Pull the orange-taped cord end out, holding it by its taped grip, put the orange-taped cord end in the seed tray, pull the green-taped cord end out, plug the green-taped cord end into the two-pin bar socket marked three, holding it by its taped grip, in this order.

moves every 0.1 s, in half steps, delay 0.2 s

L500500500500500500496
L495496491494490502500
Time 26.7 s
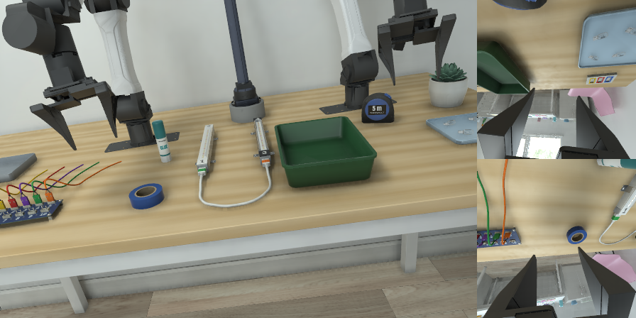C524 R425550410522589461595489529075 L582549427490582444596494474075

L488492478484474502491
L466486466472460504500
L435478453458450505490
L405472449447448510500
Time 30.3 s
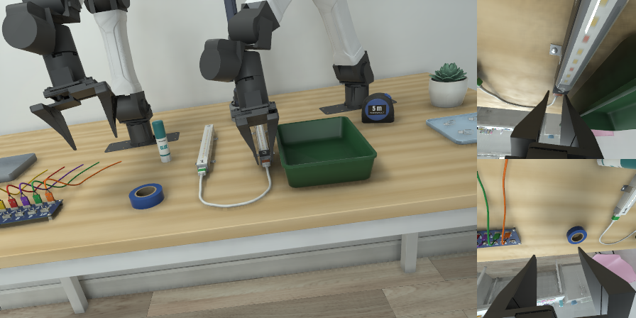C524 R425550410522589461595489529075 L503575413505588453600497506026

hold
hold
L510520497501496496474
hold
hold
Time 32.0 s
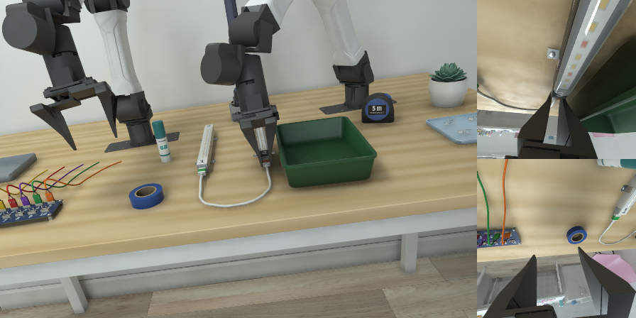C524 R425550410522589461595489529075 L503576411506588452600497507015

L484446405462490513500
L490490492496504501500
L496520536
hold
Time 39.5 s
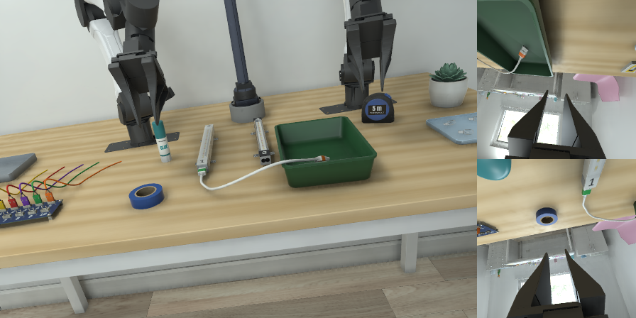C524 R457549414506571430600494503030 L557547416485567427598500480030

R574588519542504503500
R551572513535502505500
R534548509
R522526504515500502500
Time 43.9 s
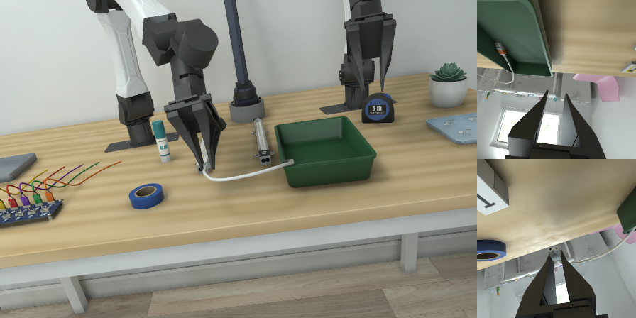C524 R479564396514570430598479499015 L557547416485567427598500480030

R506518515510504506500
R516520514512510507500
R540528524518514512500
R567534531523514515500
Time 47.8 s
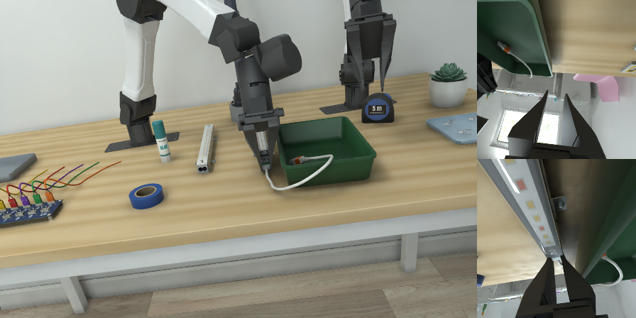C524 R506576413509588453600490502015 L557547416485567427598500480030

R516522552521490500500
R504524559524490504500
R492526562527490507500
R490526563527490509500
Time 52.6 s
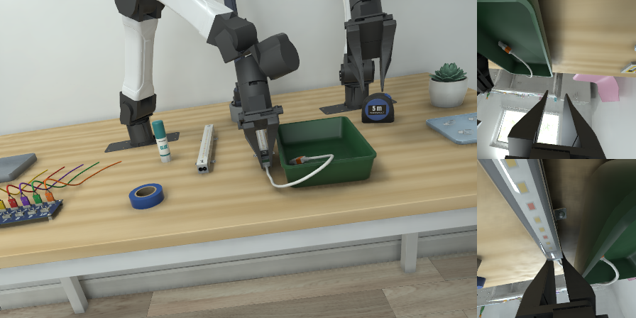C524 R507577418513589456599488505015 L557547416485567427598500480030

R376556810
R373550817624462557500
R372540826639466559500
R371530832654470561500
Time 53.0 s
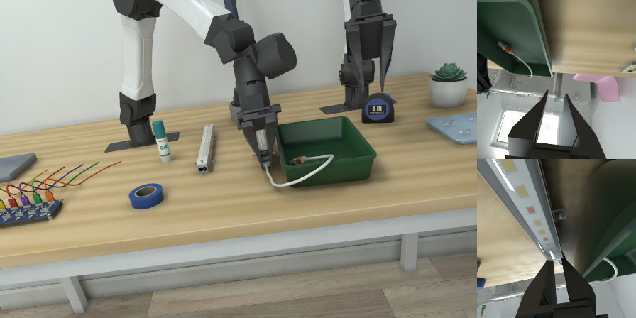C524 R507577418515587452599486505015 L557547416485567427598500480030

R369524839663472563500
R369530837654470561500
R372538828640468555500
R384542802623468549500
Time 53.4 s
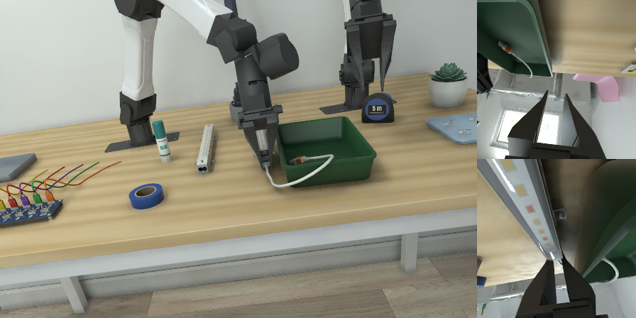C524 R507577418512589455599489505015 L557547416485567427598500480030

R396544769609470543500
R408546739595472538500
R424542706583476531500
R434542676570478527500
R443540646558480523500
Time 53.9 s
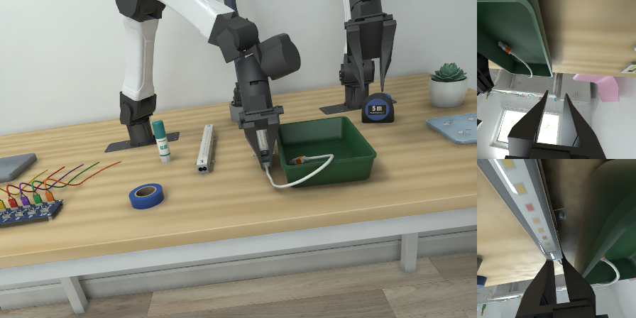C524 R507577417511588454599489504015 L557547416485567427598500480030

R453534615547484518500
R463528583533488516500
R473520551522492511500
R482508517510498506500
R493496483496502499500
R502484454486506495500
R503482451484506496500
R504482453486506495500
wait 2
R504490478493502498500
R501498496498500499510
R499498498500500500505
R496496501
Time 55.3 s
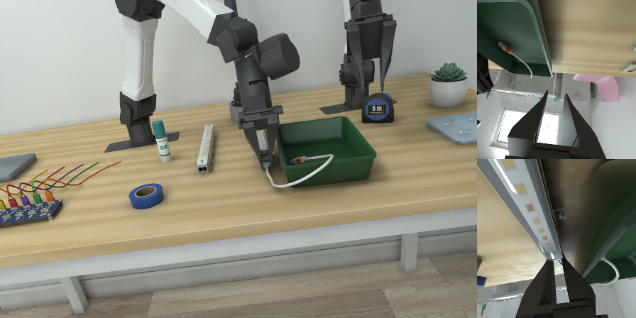C524 R506576414510587451599489501017 L557547416485567427598500480030

R489474505499500504503
R479444508494500510511
R467404501485500512500
R452364492473500514504
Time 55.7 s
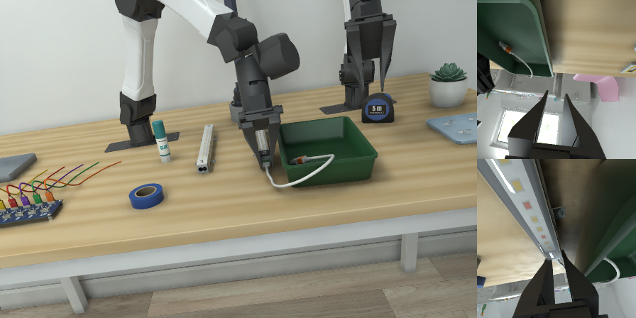C524 R506576414510587451599489501023 L557547416485567427598500480030

R431346492456502512500
R401352500444504515503
R373376520443504518500
R354418542450504522500
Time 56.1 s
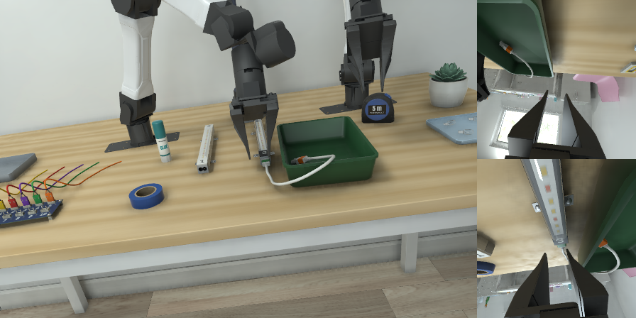C524 R501564414507583445600493502038 L557547416485567427598500480030

R367456551465500522500
R400476544476498517500
R438484530
R464492518492498508500
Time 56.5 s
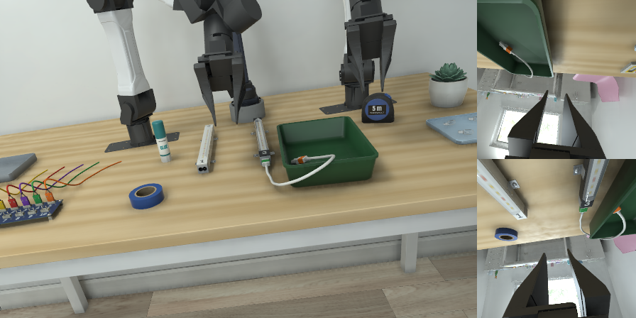C524 R485551420502570429600498501038 L557547416485567427598500480030

R478498510
hold
hold
hold
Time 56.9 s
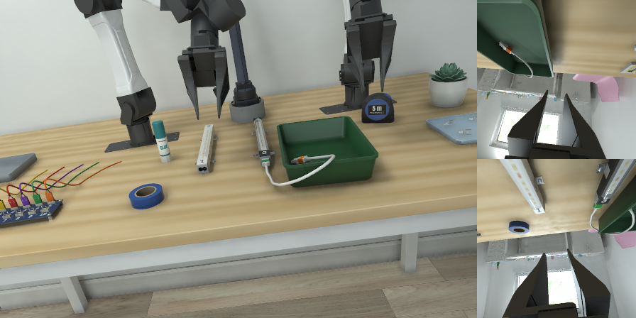C524 R481549422501567426600500502038 L557547416485567427598500480030

hold
hold
hold
hold
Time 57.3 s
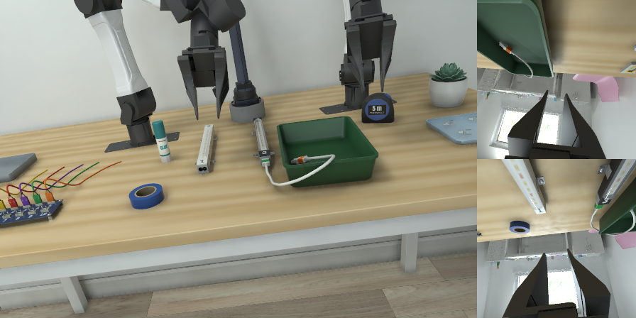C524 R480549422501567426600500502038 L557547416485567427598500480030

hold
hold
hold
hold
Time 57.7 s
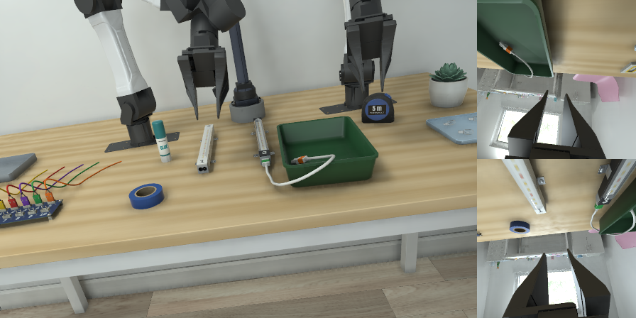C524 R480549422501567426600500502038 L557547416485567427598500480030

done
